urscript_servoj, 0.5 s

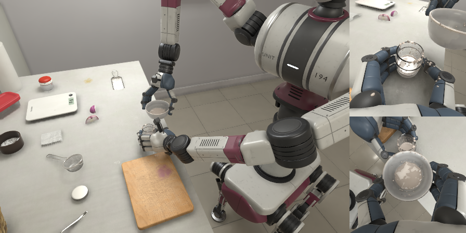R joints 154 31 -29 133 -71 26 89, 428 -378 99, 47 26 -85, 50 -87 1, 89, tips 0 -54 145, 23 53 147, 0 53 147, -23 43 147. L joints 82 -13 61 55 16 -18 -23, 514 -327 38, 0 -91 -41, -100 0 0, 51, tips 0 37 145, 23 -27 147, 0 -32 147, -23 -32 147. Torso joints 187. Camera 875 279 706, -49 -60 -64, -78 63 0
servoj([2.6824, 0.5487, -0.5117, 2.3220, -1.2386, 0.4473, 1.5582]) # right
rq_move(74) # right
set_thumb([0.000, -0.054, 0.145]) # right
set_index([0.023, 0.053, 0.147]) # right
set_middle([0.000, 0.053, 0.147]) # right
set_ring([-0.023, 0.043, 0.147]) # right
servoj([1.4376, -0.2271, 1.0565, 0.9604, 0.2844, -0.3074, -0.3945]) # left
rq_move(151) # left
set_thumb([0.000, 0.037, 0.145]) # left
set_index([0.023, -0.027, 0.147]) # left
set_middle([0.000, -0.032, 0.147]) # left
set_ring([-0.023, -0.032, 0.147]) # left
set_torso([0.187])

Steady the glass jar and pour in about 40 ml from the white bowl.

servoj([2.6837, 0.5483, -0.5125, 2.3228, -1.2394, 0.4473, 1.5587]) # right
rq_move(105) # right
set_thumb([0.000, -0.037, 0.145]) # right
set_index([0.023, 0.041, 0.147]) # right
set_middle([0.000, 0.041, 0.147]) # right
set_ring([-0.023, 0.031, 0.146]) # right
rq_move(141) # left
set_thumb([0.000, 0.040, 0.145]) # left
set_index([0.023, -0.030, 0.147]) # left
set_middle([0.000, -0.035, 0.147]) # left
set_ring([-0.023, -0.035, 0.147]) # left
